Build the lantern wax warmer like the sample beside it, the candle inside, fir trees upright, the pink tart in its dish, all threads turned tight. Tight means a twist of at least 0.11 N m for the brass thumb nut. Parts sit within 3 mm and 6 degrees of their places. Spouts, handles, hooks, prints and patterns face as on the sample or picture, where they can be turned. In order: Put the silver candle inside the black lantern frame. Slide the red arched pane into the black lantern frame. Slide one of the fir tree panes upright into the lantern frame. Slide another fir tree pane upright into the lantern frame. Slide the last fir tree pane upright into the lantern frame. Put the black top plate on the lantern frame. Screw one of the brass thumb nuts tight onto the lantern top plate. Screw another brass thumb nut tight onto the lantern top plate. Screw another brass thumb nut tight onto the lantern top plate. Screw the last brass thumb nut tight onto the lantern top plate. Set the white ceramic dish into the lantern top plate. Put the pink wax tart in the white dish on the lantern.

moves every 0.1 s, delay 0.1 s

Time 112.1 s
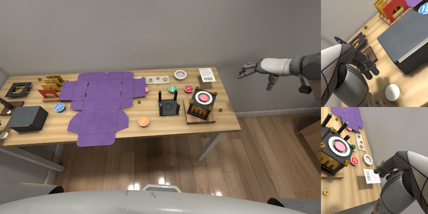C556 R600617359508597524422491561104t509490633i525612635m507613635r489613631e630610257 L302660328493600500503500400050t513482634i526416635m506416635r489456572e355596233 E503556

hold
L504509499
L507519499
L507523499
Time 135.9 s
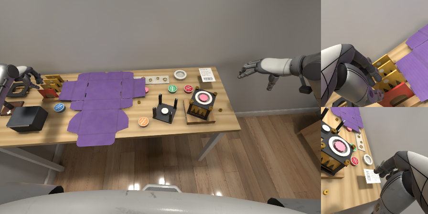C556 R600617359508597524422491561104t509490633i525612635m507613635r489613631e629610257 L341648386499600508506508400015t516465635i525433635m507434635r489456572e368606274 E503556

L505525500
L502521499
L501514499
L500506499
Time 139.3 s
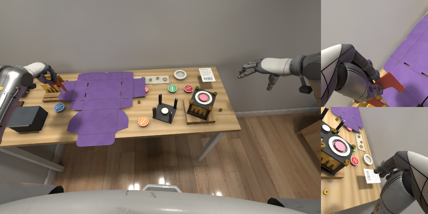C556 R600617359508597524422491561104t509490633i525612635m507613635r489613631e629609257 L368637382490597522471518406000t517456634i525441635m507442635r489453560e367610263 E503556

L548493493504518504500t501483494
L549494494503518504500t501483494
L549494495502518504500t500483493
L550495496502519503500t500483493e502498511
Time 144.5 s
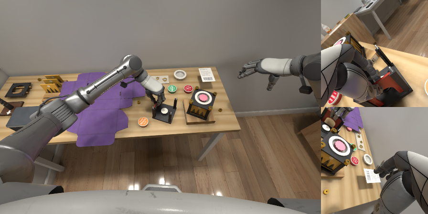C556 R599617359508597524422491561104t509490633i525612635m507613635r489613631e629610257 L494657362510599495409511540000t517456634i526441635m507441635r489453560e410609313 E503556

Lt497484494
Lt497484494
Lt498492497i499504498m499504498
Lt500499500i500501500m500501500
Lt500501500i500499500m500499500
hold
Lt500501500i500499500m500499500
Li500499500m500499500
Lt499505500i500495500m500495500
Lt499507499i500493499m500493499r500502505
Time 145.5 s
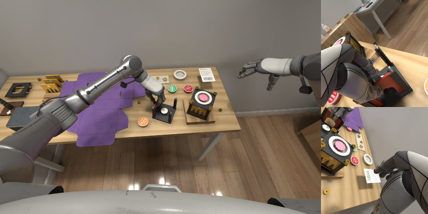C556 R599617359508597524422491561104t509490633i525612635m507613635r489613631e629610257 L494657362509599495409511540004t517459635i526438636m507439636r489453560e410609313 E503556

Li500495500m500495500
Li500499500r500501506
Lt500501500r500501506
Lr500501505
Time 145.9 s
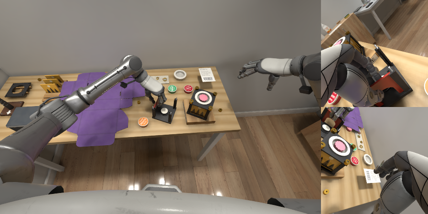C556 R599617359508597524422491561104t509490633i525612635m507613635r489613631e629610257 L494657362509599495409511540016t516465634i526433635m507433636r489455566e410609313 E503556

Lr500502504
Lr500501502
hold
hold
L499486499
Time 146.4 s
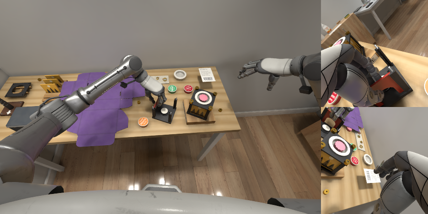C556 R599617359508597524422491561104t509490633i525612635m507613635r489613631e629610257 L494657362509599495409511540015t516465634i526434635m507433636r489457571e410609313 E503556

L498473499
L488466501503496499500
L477467504505492499500
L466477507506488499500
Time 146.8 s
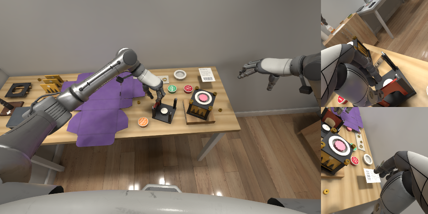C556 R599617359508597524422491561104t509490633i525612635m507613635r489613631e628610257 L491645363510599499408510537015t516465634i526434635m507433636r489457571e406606314 E503556

L459488509508484499500
L456494509509483500500e468505473
L456495509509484500500
L456495509508484499500
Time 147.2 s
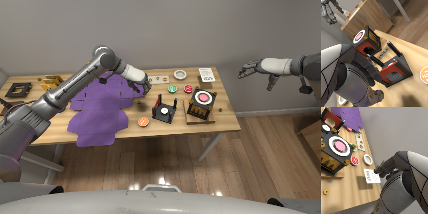C556 R600617359508597524421491561104t509490633i525612635m507613635r489613631e629610257 L474640368509599513402507516015t516465634i526434635m507433636r489457571e391606305 E503556

L455495509508483499500
L454496509508482499500
L454496508507482499500
L454497508505482499500
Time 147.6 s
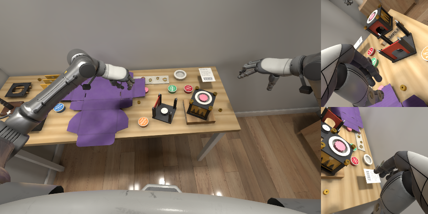C556 R600617359508597524421491561104t509490633i525612635m507613635r489613631e629610257 L454638374506596527401509490015t516465634i526434635m507433636r489457571e379607292 E503556

L454497508505482499500e487504474
L453498507504482499500e489505474
L453499506503482498500e491504476
L452499506503481498500e493504478
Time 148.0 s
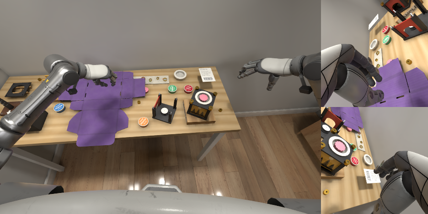C556 R600617359508597524422491561104t509490633i525612635m507613635r489613631e629610257 L433637378500594533408513464015t516465634i526434635m507433636r489457571e372608279 E503556

L452499506502481498500e495504480
L452500506501482498500e496504483
L452500506501481497500
L452500506501481497500
